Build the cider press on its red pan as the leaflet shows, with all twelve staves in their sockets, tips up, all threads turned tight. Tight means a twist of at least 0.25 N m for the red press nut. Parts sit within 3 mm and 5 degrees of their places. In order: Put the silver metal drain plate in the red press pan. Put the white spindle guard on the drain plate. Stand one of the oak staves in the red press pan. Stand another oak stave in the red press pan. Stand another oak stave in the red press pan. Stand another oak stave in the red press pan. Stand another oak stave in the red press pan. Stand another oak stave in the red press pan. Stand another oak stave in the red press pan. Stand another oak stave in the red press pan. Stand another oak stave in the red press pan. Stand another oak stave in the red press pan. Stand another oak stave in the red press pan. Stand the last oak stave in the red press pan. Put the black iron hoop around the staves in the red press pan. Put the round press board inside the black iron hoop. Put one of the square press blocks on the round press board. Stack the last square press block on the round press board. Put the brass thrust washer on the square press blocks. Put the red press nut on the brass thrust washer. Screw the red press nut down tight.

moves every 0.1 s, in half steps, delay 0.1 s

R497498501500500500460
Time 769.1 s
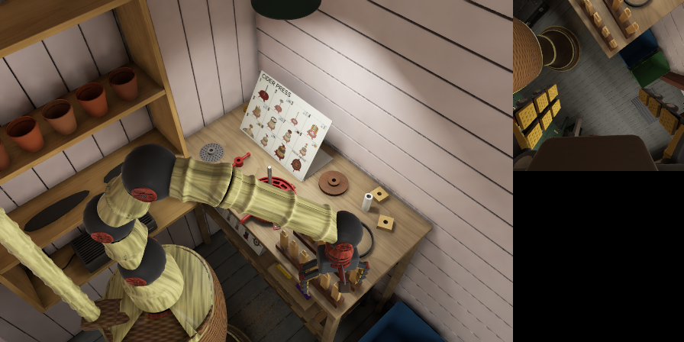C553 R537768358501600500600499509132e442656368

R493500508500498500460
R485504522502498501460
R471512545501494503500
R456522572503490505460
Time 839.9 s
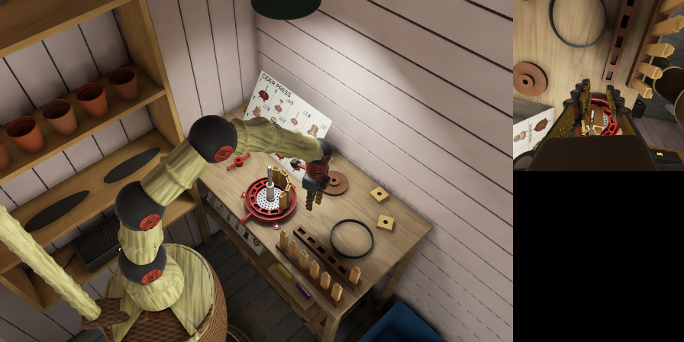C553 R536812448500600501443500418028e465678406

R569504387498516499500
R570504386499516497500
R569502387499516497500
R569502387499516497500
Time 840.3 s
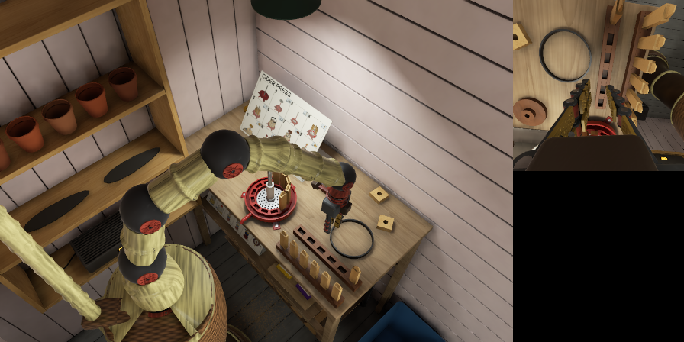C553 R551813425500600501434500425028e472679397

R569504387498516499500
R565504395498516499500
R558504407498514499500
R539512435499508497500
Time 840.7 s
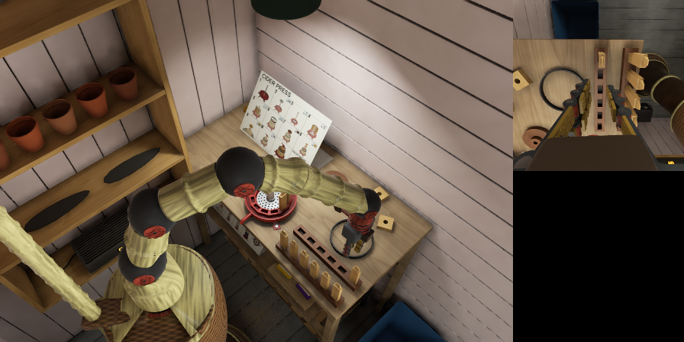C553 R564814403499600501426500433028e480683387

R521520460499504497500
R507520483499502497500
R499514496
hold
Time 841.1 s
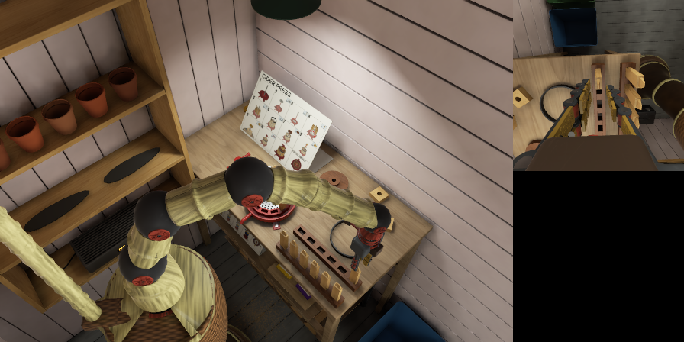C553 R568818395500600500424500435028e485686383

hold
hold
R499498497
hold
hold
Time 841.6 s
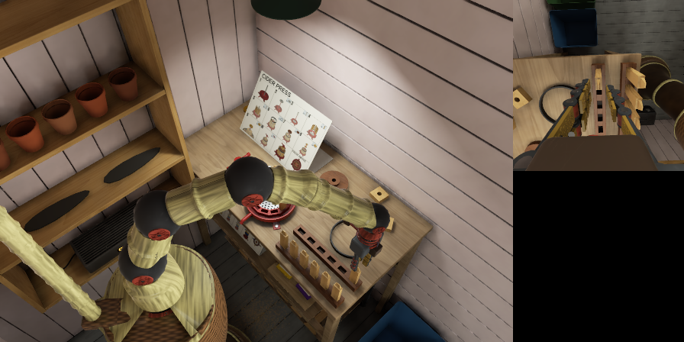C553 R568819396500600500424500435028e485687383

R499510497
R497524497
R497540497
R497546497500500500472
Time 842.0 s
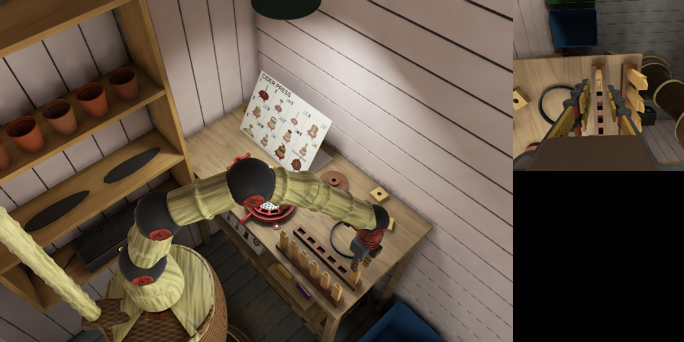C553 R568821395500600500424500435028e486688383

R499542497
R496532499
R498514499
hold
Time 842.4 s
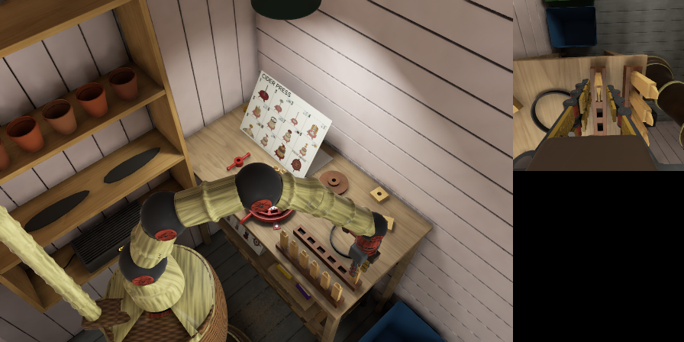C553 R568830395500600500424500435028e490693384

R497496497
Re504516501
hold
hold
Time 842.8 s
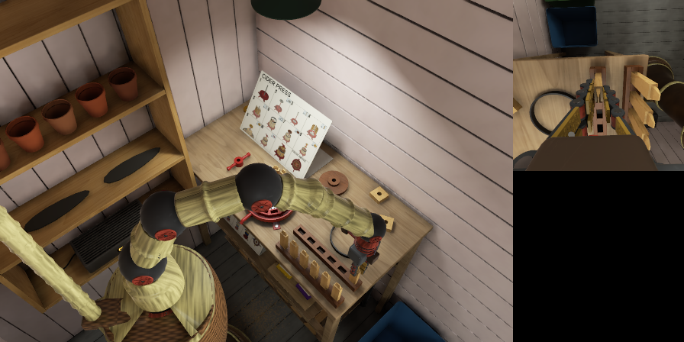C553 R568831395500600500424500435013e490693384

hold
hold
hold
R498480499
R498458499
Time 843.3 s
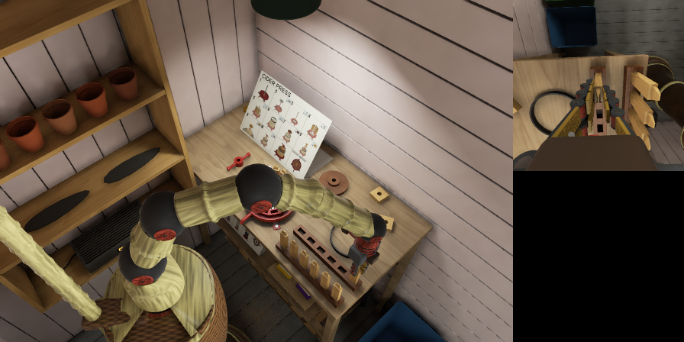C553 R568831395500600500424500435013e490694384

R497422503500498500500
R488400513499496502500
R473390538500490500500
R454402565499482502500
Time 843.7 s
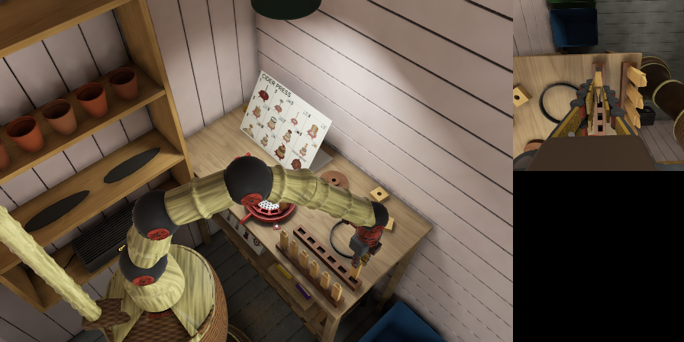C553 R567816397500600500425500434013e484686384

R442428591499474502500
R433452607499470502500
R427470611501470503500
R429470612502470501500
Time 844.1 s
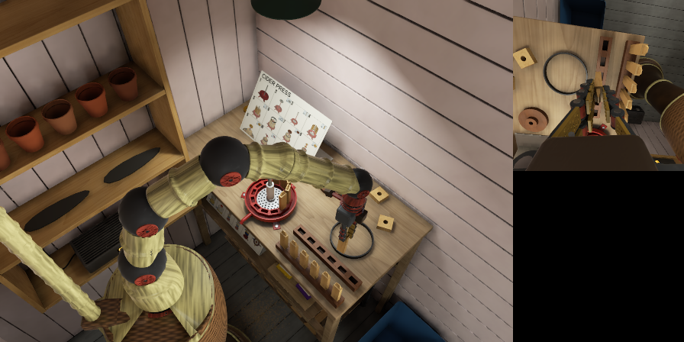C553 R556803417501600499438500421013e473677390

R427472611501468503500
R427470611502468501500
R425472611501468503500
R425470611502468501500
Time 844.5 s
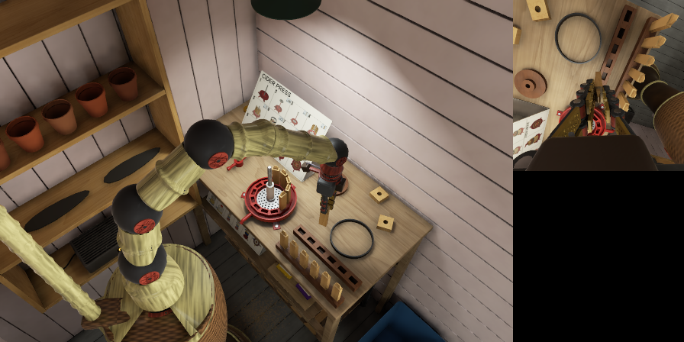C553 R542798440501600499457500410013e464673399

R427472611501468503500
R427472611502468501500
R427472611502468501500
R425470611502470501500
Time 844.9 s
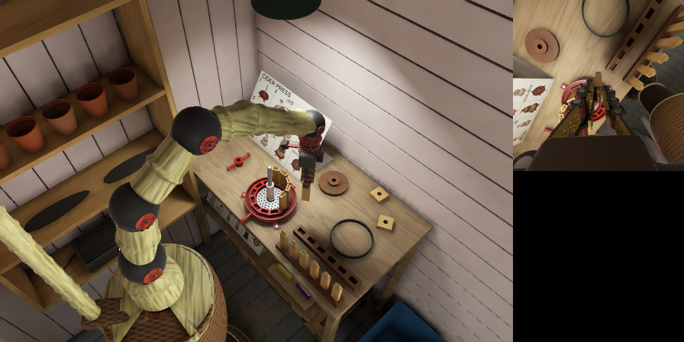C553 R528792463501600499478499403013e457671407

R423472610501470503500
R422472608501468503500
R418472602502468501500
R412474592502470501500
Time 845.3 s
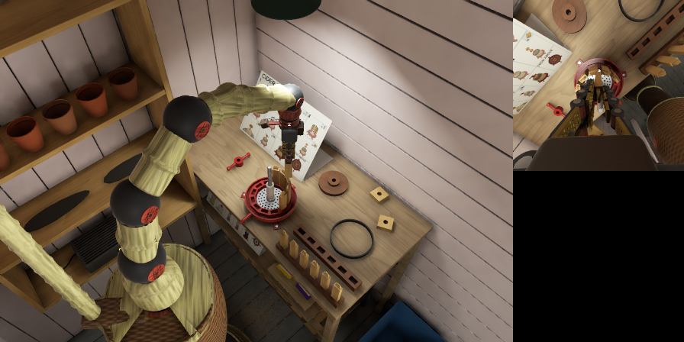C553 R513787486500600499499499400013e451671416

R415490570502476501500
R427514546502482501500
R448558526503488503500
R469594513501492503500
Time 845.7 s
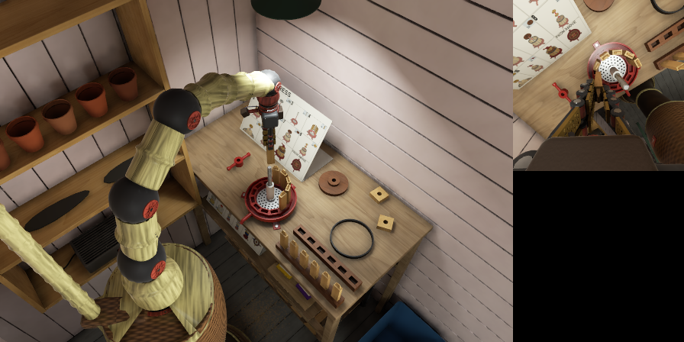C553 R498788500501600499515499401013e445671422

R484618503
R494618500
R497596497503500499500
R497566495
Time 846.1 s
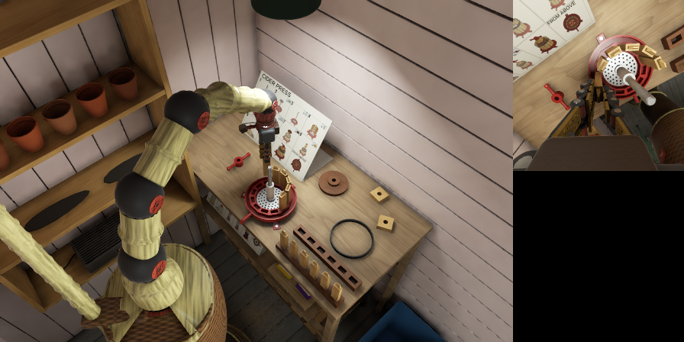C553 R495811502499600499518499402013e448680430

R495536494
R496520492
hold
R501500498
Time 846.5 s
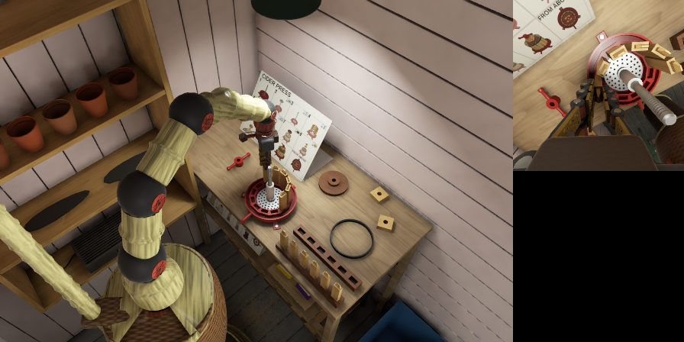C553 R495819502500600500518500402013e450684433

hold
hold
hold
R497498497
R497502497
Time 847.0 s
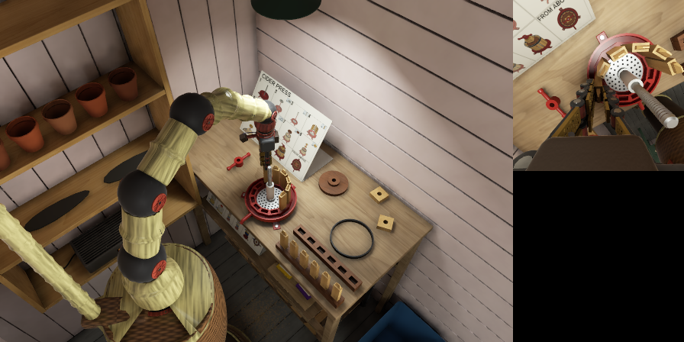C553 R495819502500600500518500402013e450684433

R497506497
R499506497
R499506497
R497506497
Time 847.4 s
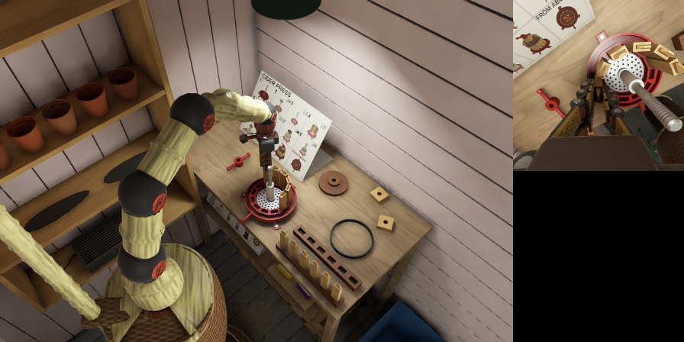C553 R495821502500600500518500402013e450685434

R497508497
R499510497
R499510497
R499508497
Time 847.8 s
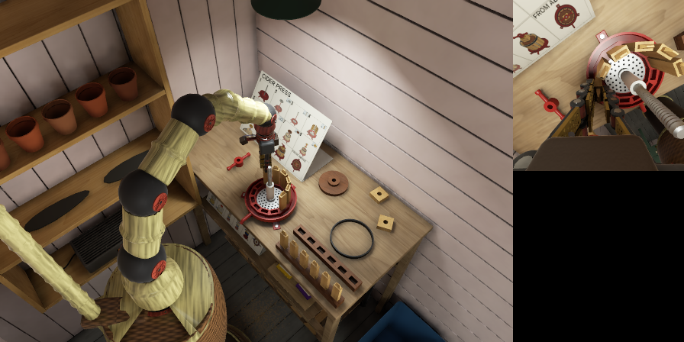C553 R495823502500600500518500402013e451686434

R499508497500500500515
R499508497
R499506497
Re498514499
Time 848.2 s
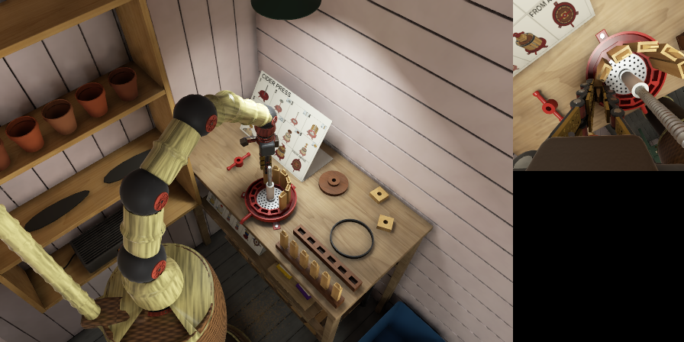C553 R495825502500600499518500402014e451688435

hold
hold
hold
hold
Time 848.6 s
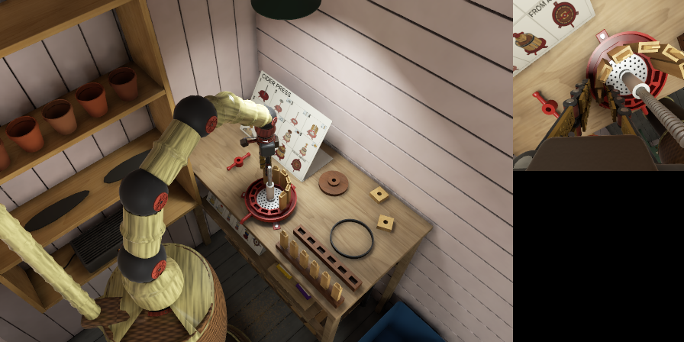C553 R495826502500600500518500402028e451688435

hold
R497480497
R497460497
R499428497
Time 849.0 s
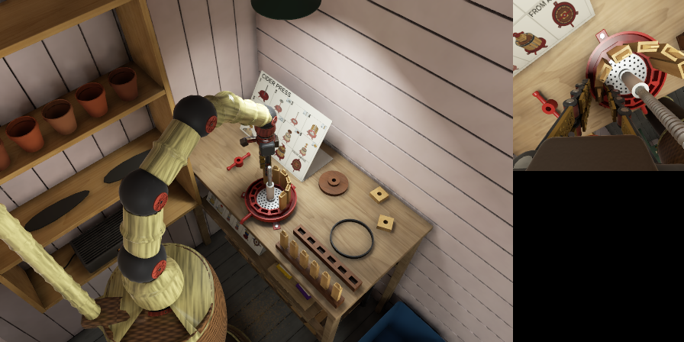C553 R495824502500600500518500402028e451688435

R497404497
R500380500
R499374496
R503380482500506500500
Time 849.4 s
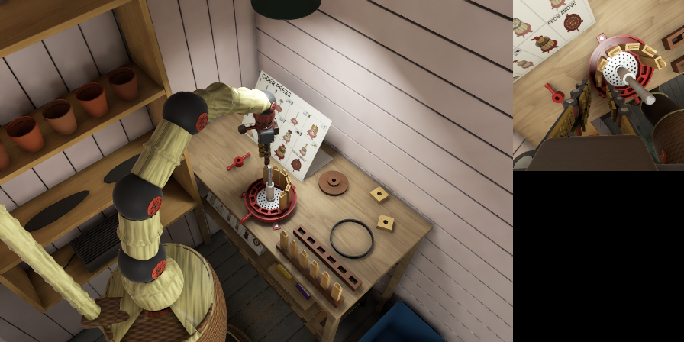C553 R495805502500600500518500402028e447679429

R505398464500514500500
R512434435499526502500
R518472409497538501500
R522510390497546501500
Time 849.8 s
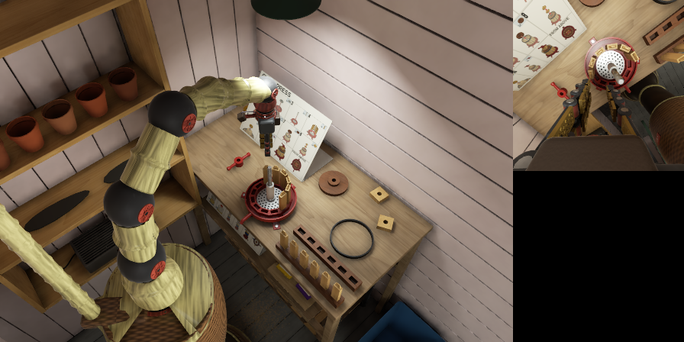C553 R496788493500600501505501400028e443670419

R525528382498550499500
R524538378498550499500
R524540378498550499500
R523540379498550499500
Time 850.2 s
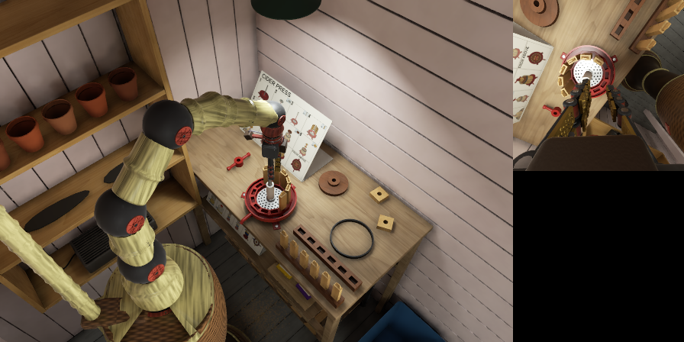C553 R501794469500600501471500404028e442666407

R523540379498552499500
R524540378498552499500
R523542379498550499500
R520552395498542499500
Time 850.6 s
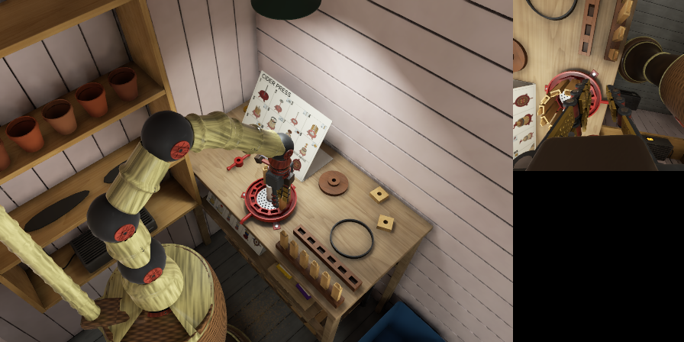C553 R506803445499600501439500421028e444665398

R515562419499534497500
R507562450499520497500
R503550478499508497500
R500532494498502499500
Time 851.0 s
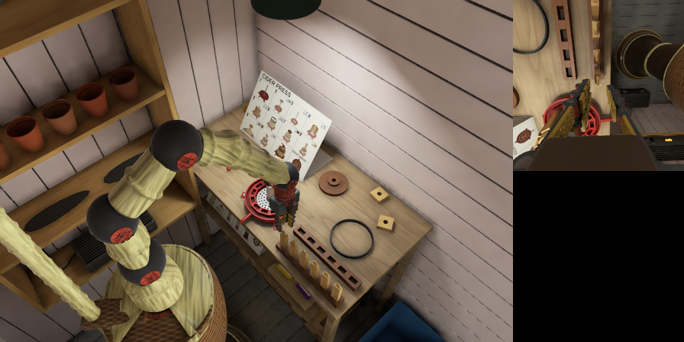C553 R509815431500600501424500435028e448668395

R497518497
hold
hold
hold
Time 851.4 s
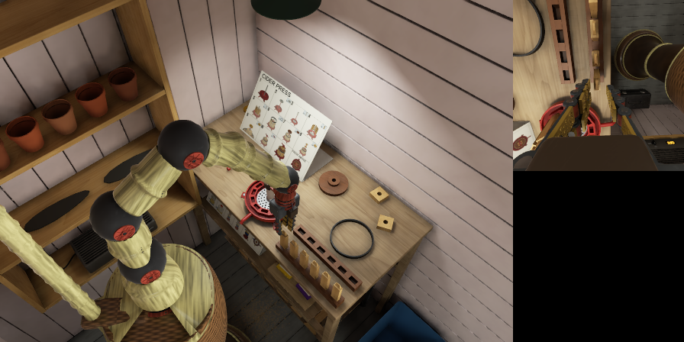C553 R509819431499600500424500435028e451670396

hold
hold
hold
R500510500
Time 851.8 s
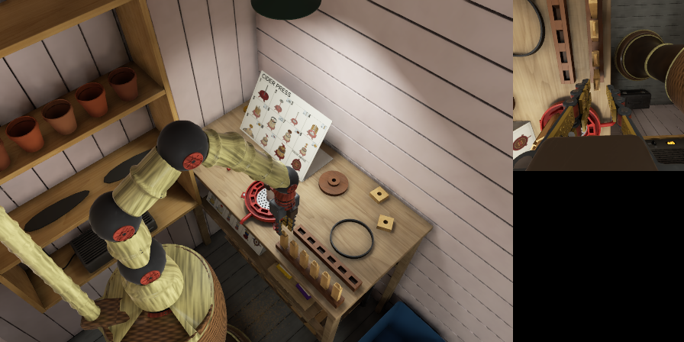C553 R509819431500600500424500435028e451670396

R501524503
R499540502
R500546500499500497472
R499544497
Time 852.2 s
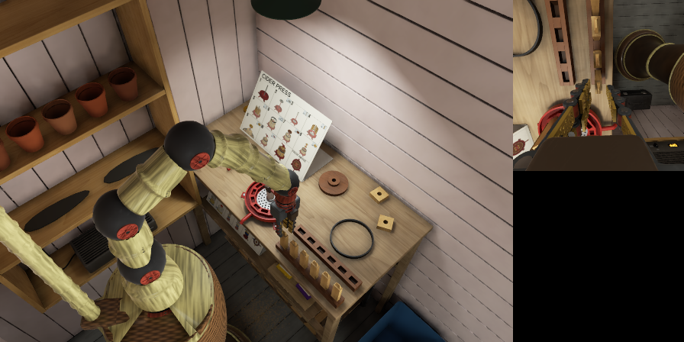C553 R509825431499600500424499435028e454673398

R497532497
R497516497
hold
hold
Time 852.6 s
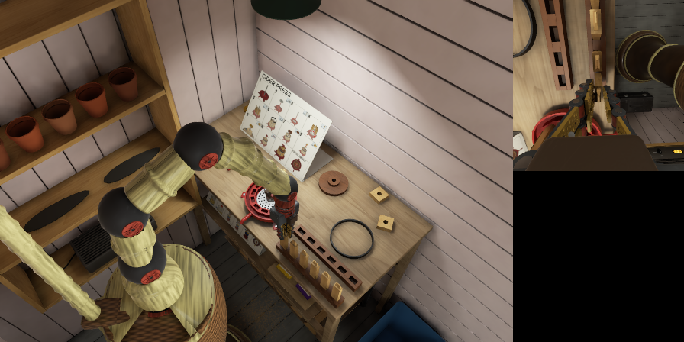C553 R509831431500600499424500435014e458677401

hold
R499478497
R498458499
R496430505502496501500
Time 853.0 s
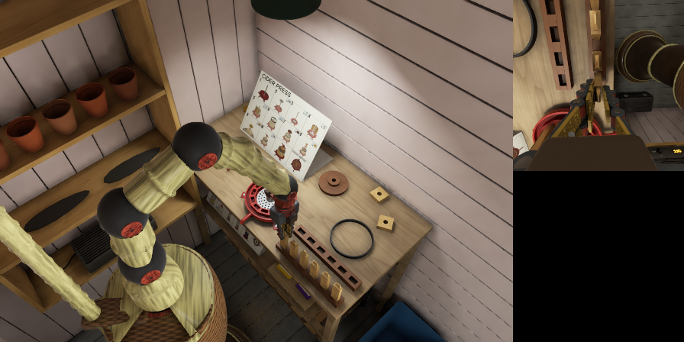C553 R509829431501600499424500435013e457676400

R488420513499488502500
R474432542500468500500
R457460570499448502500
R444484600499428502500
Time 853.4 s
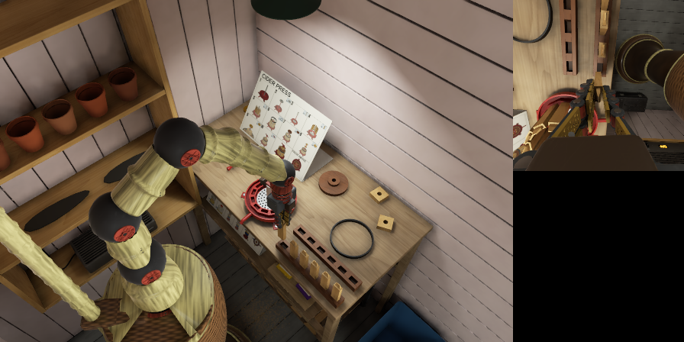C553 R506816437501600500434500425013e449669398

R436494616501416503500
R432498623501410503500
R431498621503410503500
R436496623503410503500
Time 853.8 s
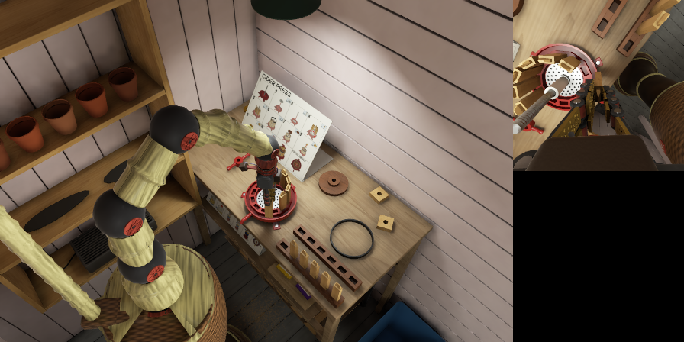C553 R494815461501600498486498401013e445670408

R446496626503410503500
R465498625503414503500
R486500619504424501500
R499508590504444501500
